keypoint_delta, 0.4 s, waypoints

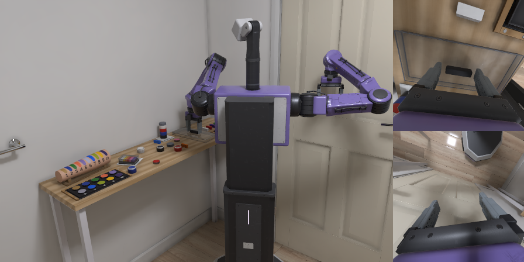R 660 477 1753, 0 100 0, -97 0 23, 94. L -51 720 2077, 0 100 0, 78 0 -63, 78. Base. Camera 756, -2 33 94, 100 5 0

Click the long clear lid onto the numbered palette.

R500500499 L500503499479501518522501483 B500500500
